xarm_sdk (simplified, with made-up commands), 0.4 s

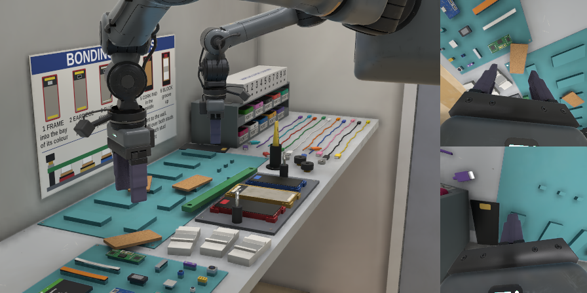R 561 -282 46, -1 0 -100, -45 89 1, 0. L 443 340 112, 0 0 -100, 82 -57 0, 67. Base. Camera -133 1186 476, 40 -87 -27, -91 -42 0
right.set_servo_cartesian([561.2, -282.0, 46.5, 179.6, -0.4, -153.4])
right.set_gripper_position(0)
left.set_servo_cartesian([442.6, 340.4, 112.1, -179.8, 0.2, 55.3])
left.set_gripper_position(610)
base.move(0.0, 0.0, 0.0)

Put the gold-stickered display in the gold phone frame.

right.set_servo_cartesian([590.0, -323.3, 32.2, 179.7, -0.1, -170.1])
left.set_servo_cartesian([442.5, 340.6, 112.2, -179.8, 0.2, 55.3])
base.move(0.1, -0.1, 0.0)
